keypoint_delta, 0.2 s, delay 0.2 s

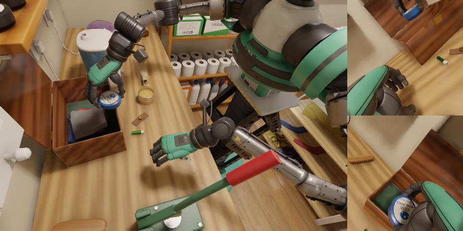R -166 417 388, 4 100 -6, -85 0 -53, 60, tips 15 8 124, 24 84 125, 6 82 125, -10 43 56, -22 42 51. L 26 530 264, -18 98 2, 98 17 13, 44, tips 15 -17 124, 21 -76 125, 4 -76 125, -13 -77 122, -28 -78 109. Base. Camera 614, 7 78 63, 100 -10 0

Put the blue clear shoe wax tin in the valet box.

R479505477487501492512501507t501522498i499487499m500490498r500500500l500500500 L501499501504502500496500498t500500500i500500500m500500500r500500500l500500500
